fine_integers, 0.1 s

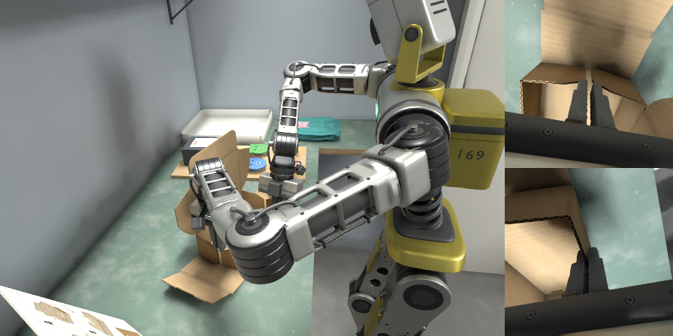R 337 57 57, 6 32 -95, -98 21 1, 3. L 446 202 70, 1 0 -100, 98 -21 1, 6. Base. Camera 142 763 643, 29 -82 -50, -95 -30 -6
33655,5709,5684,-18058,22372,3045,263,44601,20160,6958,24379,19737,89,620,0,0,0

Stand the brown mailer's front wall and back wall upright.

33629,5689,5276,-18039,22462,2991,6,44695,20250,5906,24394,19768,-10,859,0,-5,-5
